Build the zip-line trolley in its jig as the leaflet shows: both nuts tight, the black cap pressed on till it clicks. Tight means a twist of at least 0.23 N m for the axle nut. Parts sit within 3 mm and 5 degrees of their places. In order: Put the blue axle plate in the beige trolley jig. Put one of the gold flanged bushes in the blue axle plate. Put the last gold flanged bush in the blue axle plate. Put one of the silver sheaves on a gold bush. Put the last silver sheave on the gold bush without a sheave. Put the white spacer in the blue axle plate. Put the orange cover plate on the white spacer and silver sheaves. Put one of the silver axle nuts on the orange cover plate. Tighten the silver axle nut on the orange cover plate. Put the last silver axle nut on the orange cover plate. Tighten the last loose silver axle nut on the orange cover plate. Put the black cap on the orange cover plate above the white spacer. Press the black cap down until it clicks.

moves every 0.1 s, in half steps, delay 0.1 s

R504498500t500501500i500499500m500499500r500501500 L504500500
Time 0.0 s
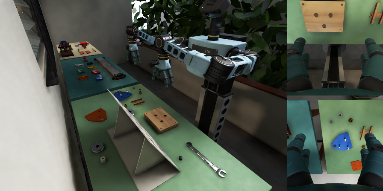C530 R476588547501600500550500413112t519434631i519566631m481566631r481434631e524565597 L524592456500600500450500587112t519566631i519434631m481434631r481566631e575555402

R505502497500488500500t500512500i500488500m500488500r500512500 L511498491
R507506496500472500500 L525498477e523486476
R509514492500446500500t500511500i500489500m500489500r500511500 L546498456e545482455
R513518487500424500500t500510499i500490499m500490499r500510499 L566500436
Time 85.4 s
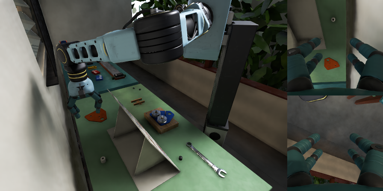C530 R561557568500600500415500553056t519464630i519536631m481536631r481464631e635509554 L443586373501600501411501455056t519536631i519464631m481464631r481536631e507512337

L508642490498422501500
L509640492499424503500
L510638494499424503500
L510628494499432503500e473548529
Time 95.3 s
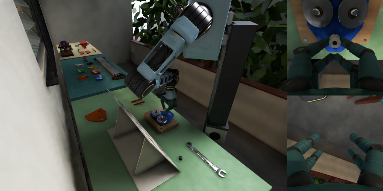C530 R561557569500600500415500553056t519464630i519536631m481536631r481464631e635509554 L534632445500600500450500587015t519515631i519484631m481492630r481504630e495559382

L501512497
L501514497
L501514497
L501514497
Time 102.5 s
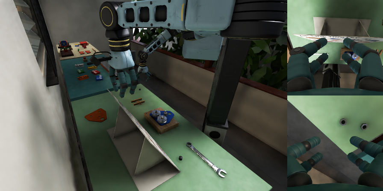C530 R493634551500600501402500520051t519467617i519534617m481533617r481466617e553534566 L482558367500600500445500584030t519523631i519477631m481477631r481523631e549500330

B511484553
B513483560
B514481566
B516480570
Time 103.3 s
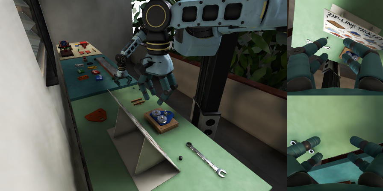C530 R451635529500600501402500482051t519467617i519534617m481533617r481466617e502534565 L511558355500600500418500557030t519523631i519477631m481477631r481523631e587500345

B518477581
B518477581
B517477579
B517478576
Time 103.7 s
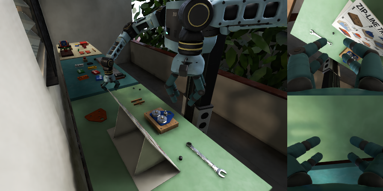C530 R431635507500600501409500458051t519467617i519534617m481533617r481466617e470534555 L531557353500600500406500535030t519523631i519477631m481477631r481523631e607500362

B516480571
B515481567
B513482562
B512484556
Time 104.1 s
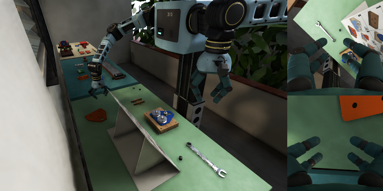C530 R417635484500600501420500439051t519467617i519534617m481533617r481466617e445534539 L549557356500600500401500513030t519523631i519477631m481477631r481523631e621500381

B510486548
B508488540
B507490532
B505493524
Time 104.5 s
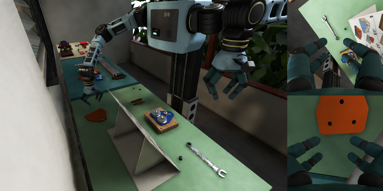C530 R411635466500600501430500428051t519467617i519534617m481533617r481466617e431534525 L560558360500600500400500498030t519523631i519477631m481477631r481523631e629500396

B503496516
hold
hold
hold
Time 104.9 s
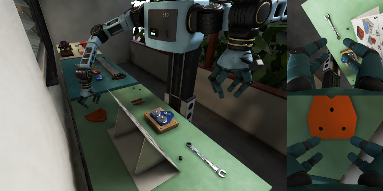C530 R409635460500600501434500425051t519467617i519534617m481533617r481466617e426534520 L564557361500600500400500493030t519523631i519477631m481477631r481523631e631500401

hold
hold
R500520507
R501542513
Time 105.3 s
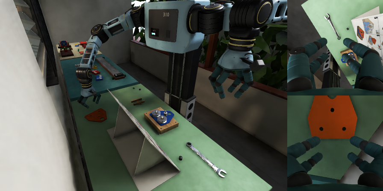C530 R410634460500600500434500425051t519467617i519534617m481533617r481466617e426534520 L565558361500600500400500493030t519523631i519477631m481477631r481523631e630500400

R503560515500502500500
R503568512
R501566509
R502558506498500501500
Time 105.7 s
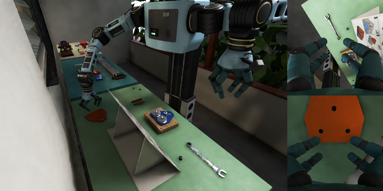C530 R410643462500600501434501425051t519467617i519534617m481533617r481466617e428539517 L564558361500600500400500493030t519523631i519477631m481477631r481523631e630500400

R502546503
R501534502
R501520502
hold
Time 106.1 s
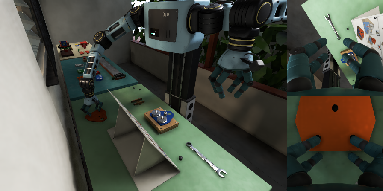C530 R410652462500600500434500425051t519467617i519534617m481533617r481466617e431544514 L564558361500600500400500493030t519523631i519477631m481477631r481523631e630500400

hold
hold
hold
R499504503t500510492i500490492m500490492r500510492
R499506503
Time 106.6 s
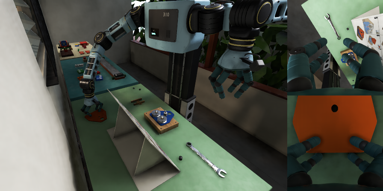C530 R410653462500600500434500425050t519467617i519533617m481533617r481466617e431545513 L565558361500600500400500493030t519523631i519477631m481477631r481523631e630500400

R499506503t500503498i500494496m500491493r500510493
R501506502t500503499i500495499m500496499r500504499
Rt500512495i500482492m500486495r500514495
Rt500520488i500472481m500477486r500523486
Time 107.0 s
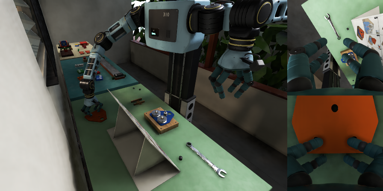C530 R410653462500600500434500425040t519472612i519528612m481523610r481477610e432545513 L565558361500600500400500493030t519523631i519477631m481477631r481523631e630500400

Rt500522486i500469477m500477483r500524483
Rt500523482i500469472m500485485r500515485
Rt500523481m500495496r500505496
Rt500522483i500470474m500497498r500503498
Ri500470475r500502499
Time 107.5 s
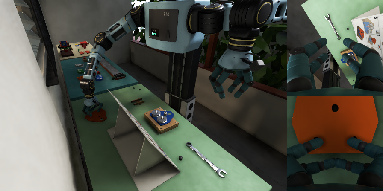C530 R410654462500600499434499425039t519473611i519528612m481505600r481494600e432545513 L565558361500600500400500493030t519523631i519477631m481477631r481523631e630500400

Rt500521484i500471476m500498499
R501502502
R501498502t500520485i500472477m500499499r500502498
R501494502
R501488502i500472478r500501499
R502480503
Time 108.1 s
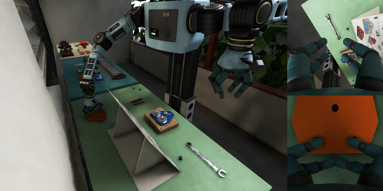C530 R410653462500600500434500425039t519473611i519528613m481506601r481494601e431545513 L564558361500600500400500493030t519523631i519477631m481477631r481523631e630500400

R502474503t500519486
R502474503t500518488i500472477m500499499r500501499
R501476502t500516489i500472478m500501500r500500499
Rt500516490i500473479r500499500
